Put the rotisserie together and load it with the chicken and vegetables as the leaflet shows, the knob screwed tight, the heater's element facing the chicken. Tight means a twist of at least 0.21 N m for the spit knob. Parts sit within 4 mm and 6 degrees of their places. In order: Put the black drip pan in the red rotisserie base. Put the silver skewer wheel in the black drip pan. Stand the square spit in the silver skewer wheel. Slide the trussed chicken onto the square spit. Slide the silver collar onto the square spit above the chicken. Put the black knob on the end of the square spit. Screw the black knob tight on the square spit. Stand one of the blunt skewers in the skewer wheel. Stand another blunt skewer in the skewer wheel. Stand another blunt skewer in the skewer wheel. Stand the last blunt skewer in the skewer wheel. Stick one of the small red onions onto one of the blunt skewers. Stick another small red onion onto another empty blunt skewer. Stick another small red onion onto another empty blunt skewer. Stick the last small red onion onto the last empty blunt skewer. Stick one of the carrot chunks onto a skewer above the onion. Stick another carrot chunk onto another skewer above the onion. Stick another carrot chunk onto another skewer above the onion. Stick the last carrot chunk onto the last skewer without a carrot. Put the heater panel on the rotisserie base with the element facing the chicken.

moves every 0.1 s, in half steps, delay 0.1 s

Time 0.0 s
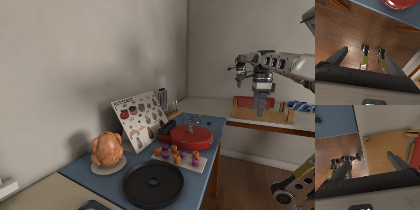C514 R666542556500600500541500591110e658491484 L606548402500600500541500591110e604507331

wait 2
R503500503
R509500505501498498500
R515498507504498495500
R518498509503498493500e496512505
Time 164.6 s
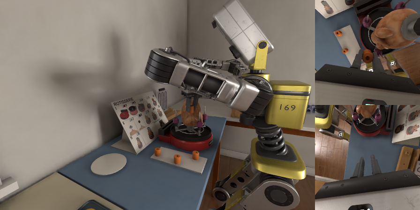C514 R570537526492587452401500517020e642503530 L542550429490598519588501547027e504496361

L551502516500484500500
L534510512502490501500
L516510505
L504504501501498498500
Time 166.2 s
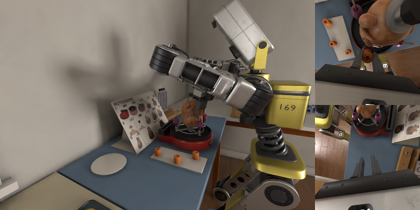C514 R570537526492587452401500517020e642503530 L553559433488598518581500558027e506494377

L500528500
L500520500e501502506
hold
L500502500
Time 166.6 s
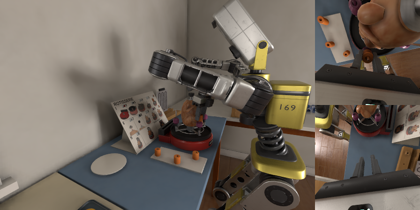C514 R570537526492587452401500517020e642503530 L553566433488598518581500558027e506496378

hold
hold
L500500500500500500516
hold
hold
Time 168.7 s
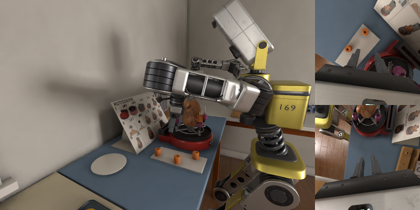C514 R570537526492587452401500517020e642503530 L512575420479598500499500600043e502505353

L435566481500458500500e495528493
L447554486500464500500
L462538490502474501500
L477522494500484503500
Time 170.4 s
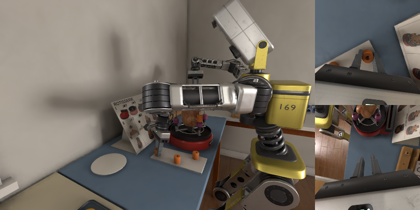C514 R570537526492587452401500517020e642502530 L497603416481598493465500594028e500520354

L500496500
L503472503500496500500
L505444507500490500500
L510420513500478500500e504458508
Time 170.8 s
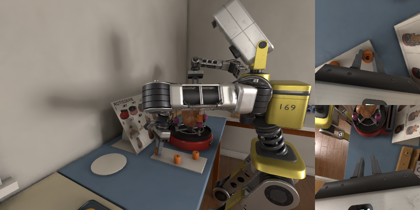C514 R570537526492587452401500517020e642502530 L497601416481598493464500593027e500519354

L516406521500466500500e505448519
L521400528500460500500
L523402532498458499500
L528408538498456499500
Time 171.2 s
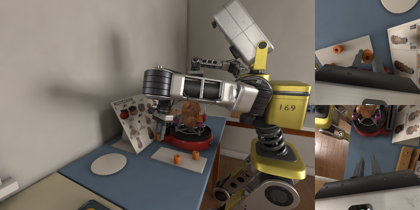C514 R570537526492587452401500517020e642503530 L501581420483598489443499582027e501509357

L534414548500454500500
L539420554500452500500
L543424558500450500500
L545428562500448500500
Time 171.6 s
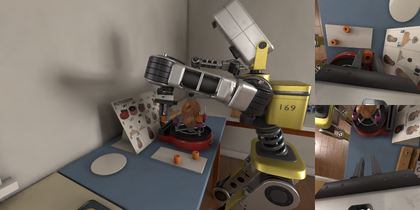C514 R570537526492587452401500517020e642503530 L509560432489598483416500554027e504498372

L545432565500446500500e530458571
L549442570500444500500e535462574
L555452575500442500500e540472578
L557460579500442500500
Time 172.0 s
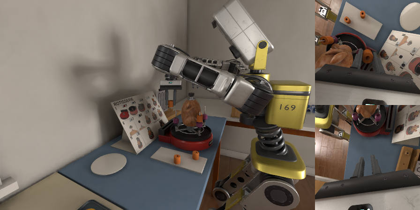C514 R570537526492587452401500517020e642502530 L518547445496598480402500520027e509491385

L556468581500442500500
L557480582500440500500
L557498579502442501500
L547526566502450501500
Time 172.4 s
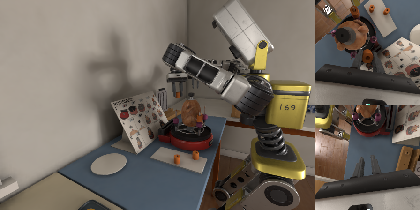C514 R570537526492587452401500517020e642503530 L531540463505598479403500475027e520489402

L535546552501458498500
L524546537501470498500
L517534524500480500500
L508518512
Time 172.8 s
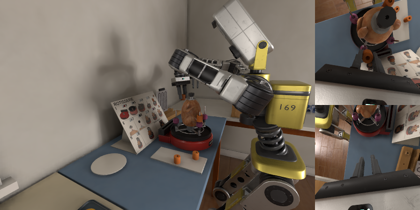C514 R570537526492587452401500517020e642503530 L539547475512598482416500446027e525493413

hold
L498500499502500501500
hold
L500500500
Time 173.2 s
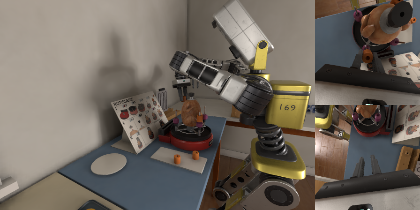C514 R570537526492587452401500517020e642503530 L540550476512598483419500442027e526494414

L500502500
L500506500498500499500
L498512499
L500514500
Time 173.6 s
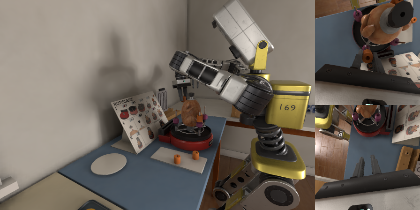C514 R570537526492587452401500517020e642503530 L540550476512598483419500442027e526495414

L500514500
L500516500
L500520500
L500530500
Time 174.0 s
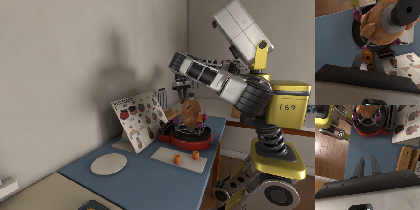C514 R570537526492587452401500517020e642503530 L540553476512598483419500442027e525496414

L500540500
L502544501
L502538501
L502528501
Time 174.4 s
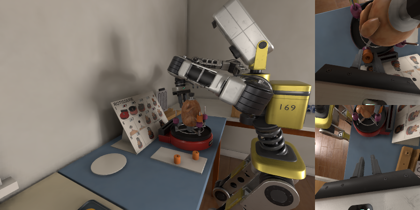C514 R570537526492587452401500517020e642503530 L540562476512598483419500442027e524501415

L500520500
L500510500
hold
hold
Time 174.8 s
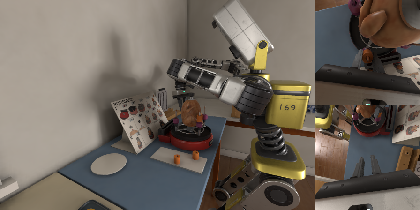C514 R570537526492587452401500517020e642503530 L540566476512598483419500442027e523502415

L500500500500500500516
hold
hold
hold
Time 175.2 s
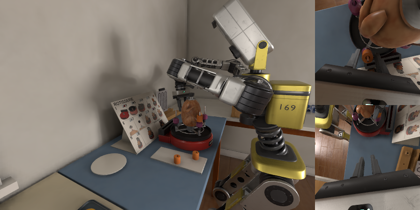C514 R570537526492587452401500517020e642503530 L540566476512598483419500442043e523502415

L500496500
L497474503
L494448508
L493428499500498500500e512464494
L497418485498498499500e507456482
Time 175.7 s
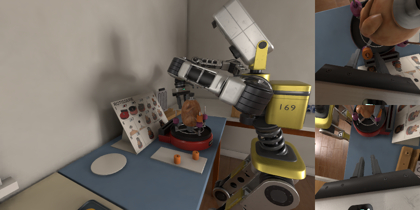C514 R570537526492587452401500517020e642503530 L540560477512598483419500442043e524500415

L499414466497496497500e497454469
L502414450495494496500
L503416438495494496500
L504424431495494496500
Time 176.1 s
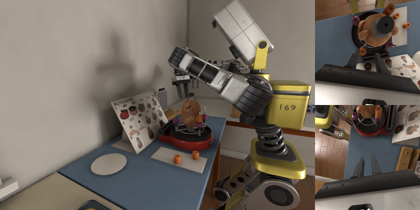C514 R570537526492587452401500517020e642502530 L539542470514597481420500439043e524490409

L504444418495492496500
L504464406494492495500
L503490400494492495500
L505516401494492495500
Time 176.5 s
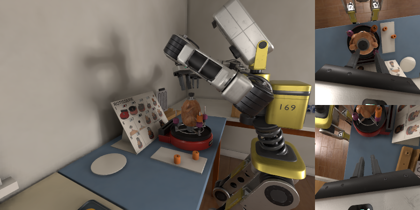C514 R570537526492587452401500517020e642503530 L540529453518596479424500435043e519482393

L506544410494492495500e470506422
L504564421494492495500
L504574428495492496500
L503580433495494496500
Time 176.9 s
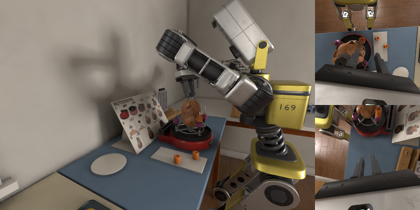C514 R570537526492587452401500517020e642502530 L542537433522595477428500431043e512483375

L503582438495494496500
L504586444495494496500
L505590453497494497500
L504594460498494496500
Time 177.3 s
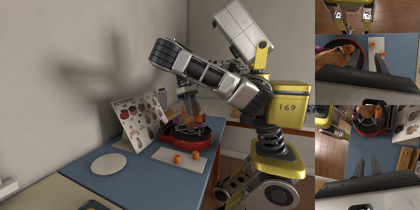C514 R570537526492587452401500517020e642502530 L542555419526593475432500427043e506491365

L502596463498494496500e486540486
L502594466497496497500
L501586470497496497500
L501574473
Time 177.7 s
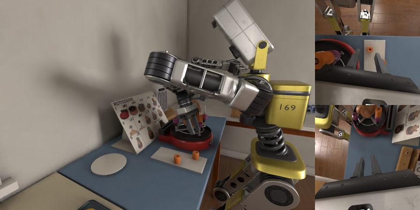C514 R570537526492587452401500517020e642503530 L543576411530592475435500424043e503501361

L501556480498496499500
L501540486
L501520493
L500506497
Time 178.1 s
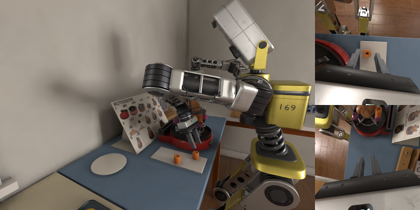C514 R570537526492587452401500517020e642503530 L544590406532591474437500423043e501508360

hold
hold
L499518502500500500506
L499540502
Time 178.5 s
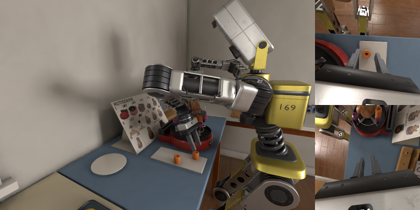C514 R570537526492587452401500517020e642503530 L543591406532591474437500423043e501508360

L500554500500500500497
L500554500
L500536500
L500516500
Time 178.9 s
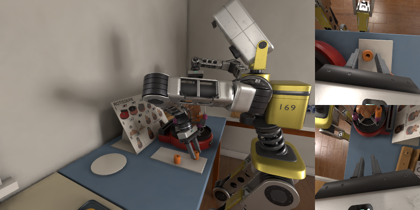C514 R570537526492587452401500517020e642503530 L544602406532591474437500423046e500514363

L500504500
hold
L500500500500500500460
L500500500500500500460
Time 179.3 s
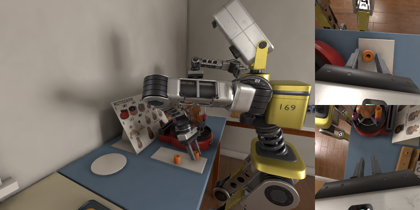C514 R570537526492587452401500517020e642503530 L544603406532591474437500423046e499516364

L500500500500500500465
hold
L500494500
L499472504
L497446507500496500500
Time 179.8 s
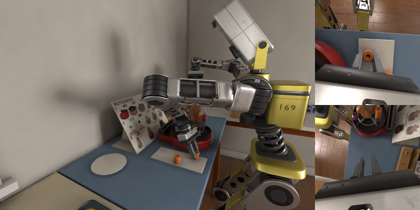C514 R570537526492587452401500517020e642503530 L544602406532591474437500423026e499515364

L495424516500490500500e508454483
L491408524500486500500e513446487
L488402531500486500500
L485404534498484499500
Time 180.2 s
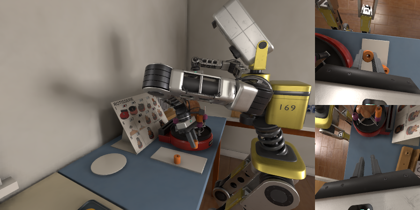C514 R570537526492587452401500517020e642503530 L542587409533592477442500419026e501506361

L484406539498484499500
L482410545498482499500
L480412551500482500500
L478414556500482500500
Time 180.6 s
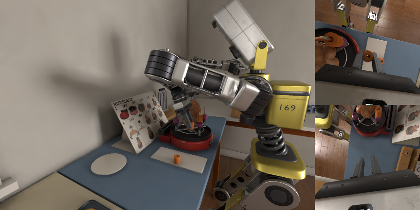C514 R570537526492587452401500517020e642503530 L539566418536591481452500412026e504497360

L476416558500480500500
L475420560500480500500
L472432567500480500500e516472544
L469454573500480500500e515480555
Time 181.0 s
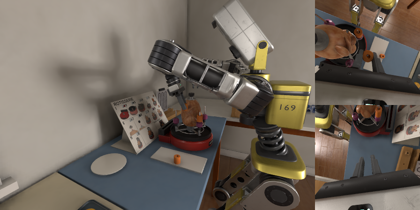C514 R570537526492587452401500517020e642503530 L533547430538591486466500406026e507491366

L470496569500480500500
L475534557500482500500
L482544542501488498500
L489534527502492501500
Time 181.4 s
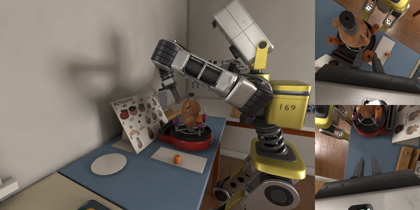C514 R570537526492587452401500517020e642503530 L527545445540591491480499402026e508490377

L496518512
L499506502500498500500
hold
hold
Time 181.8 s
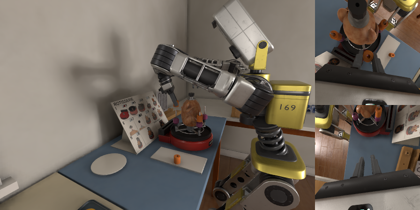C514 R570537526492587452401500517020e642503530 L526549448540591493484500401026e508493380

L500506500500500497500
L500512497
L498514499500500497500
L500512500
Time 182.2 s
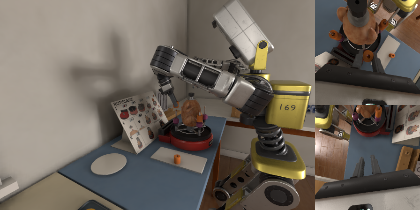C514 R570537526492587452401500517020e642503530 L525551448542591493484500401026e507494380

L500514500
L500520500
L500532500
L500540500
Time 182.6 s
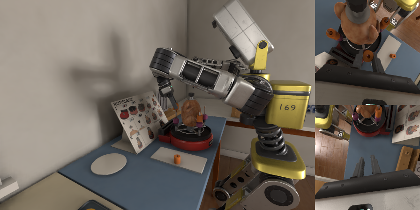C514 R570537526492587452401500517020e642503530 L525554448542590493484500401026e506495380

L500542500
L499538502
L499530502
L502520501
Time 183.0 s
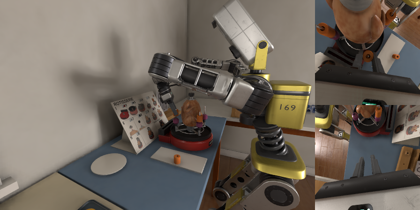C514 R570537526492587452401500517020e642503530 L525563448542590493484500401026e505499381

L502510501
hold
hold
hold
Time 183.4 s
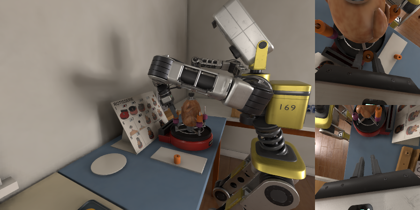C514 R570537526492587452401500517020e642503530 L525566448542590493484500401026e505501382

L500500500500500500518
hold
hold
hold
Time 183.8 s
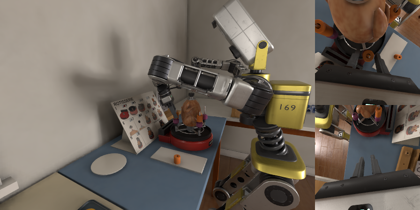C514 R570537526492587452401500517020e642503530 L525566448542590493484500401044e505501382

L493486499
L482460503
L475438496502508501500
L479426478500522503500
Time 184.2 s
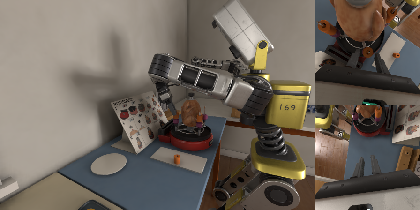C514 R570537526492587452401500517020e642503530 L523560448542591493483500401044e505499381

L487434456501536506500e510464478
L493458435502550507500
L497498423504560508500
L498536426506562505500
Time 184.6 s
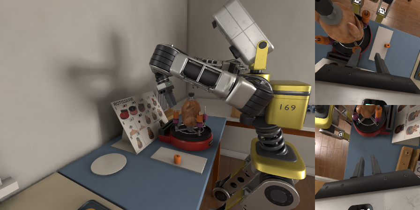C514 R570537526492587452401500517020e642503530 L520549437534592483454500411044e507493376

L498560432507560503500
L499572435507560503500
L499576435509560505500
L499578435509560505500e492526455
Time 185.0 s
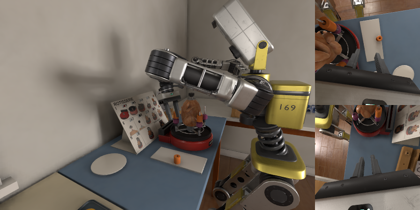C514 R570537526492587452401500517020e642503530 L520562422520595475418502442044e504498366

L499578438507560503500
L498576439507560503500
L498572442507558503500
L498566445507554503500
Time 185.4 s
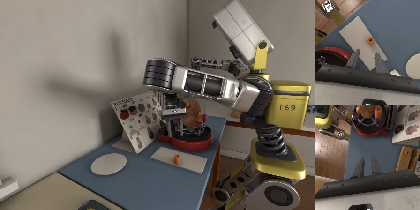C514 R570537526492587452401500517020e642503530 L520579408506597475401502485044e502504356

L500554456507544503500
L501540467506532502500
L501524480502518501500
L501508493500506500500
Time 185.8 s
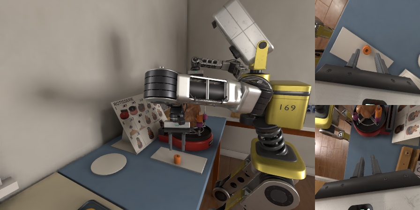C514 R570537526492587452401500517020e642503530 L520590399497598479401500515044e502511346

hold
hold
L498520499500500500505
L500540500
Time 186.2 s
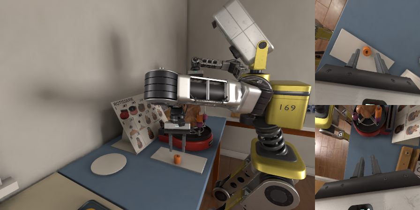C514 R570537526492587452401500517020e642503530 L520591399497598480401500516044e503511345

L500548500e493516515
L500546500500500500497
L500536500
L500522500
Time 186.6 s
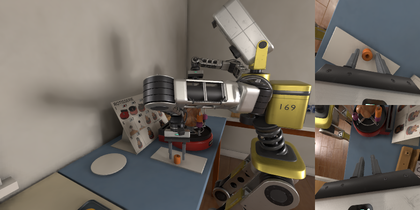C514 R570537526492587452401500517020e642502530 L520601399497598479401500517046e501515348

L500512500
L500506500502498501460
L500502500502498501460
L500500500500500500490
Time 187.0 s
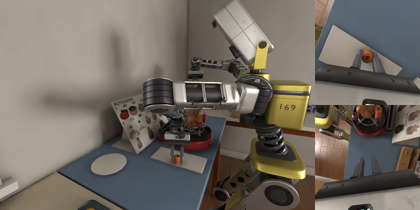C514 R570537526492587452401500517020e642502530 L520603399497598480401500516026e501517349

L500500500500500500490
L500494500500502500490
L503470503500504500490
L505442509500508500500
L513416518500516500500
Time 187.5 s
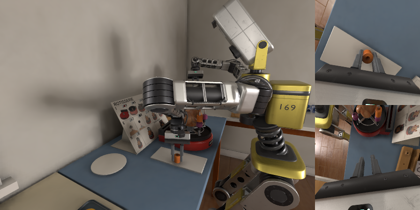C514 R570537526492587452401500517020e642502530 L520601399496598480402500518026e501516349

L518402525498522499500
L521396528498526499500e511440519
L523396529500528500500e514436521
L526398534500528500500
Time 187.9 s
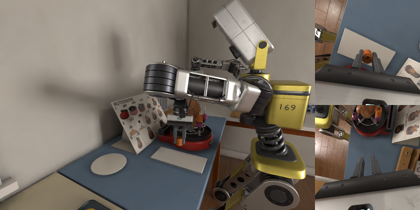C514 R570537526492587452401500517020e642503530 L523580404493598481405500532026e503505350

L531402541498528499500
L538410549498532499500
L543416558500534500500
L548422562500534500500
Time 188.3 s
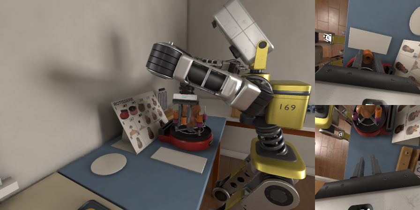C514 R570537526492587452401500517020e642502530 L530559413489598482415500553026e506493358

L551426564500534500500e529452569
L551428567500536500500e534456569
L553428568500536500500e536464570
L553430568500536500500e539468570
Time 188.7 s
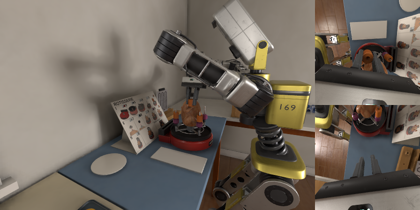C514 R570537526492587452401500517020e642503530 L541542427484598486432500574026e512483374

L554436570501536498500e543472568
L558458575501538498500e545482575
L560488579500538500500
L553534571500536500500
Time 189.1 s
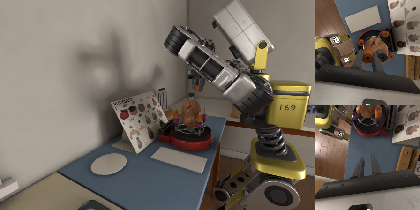C514 R570537526492587452401500517020e642503530 L553528443481598491456500590026e521477390

L545572559501532498500
L535582549503528500500
L531576541503526500500
L525560530501520498500
